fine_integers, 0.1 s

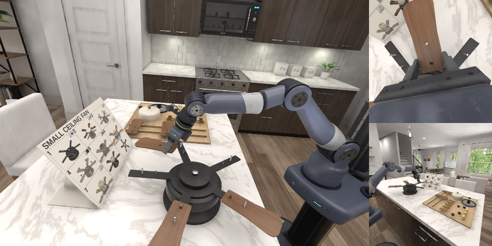R 728 -237 171, 30 -26 -92, -70 -72 -2, 59. Base. Camera 926 344 614, -35 -81 -47, -93 37 7
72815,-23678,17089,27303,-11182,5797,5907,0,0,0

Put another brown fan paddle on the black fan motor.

77060,-19737,16769,28307,-8524,6699,5104,8,5,0
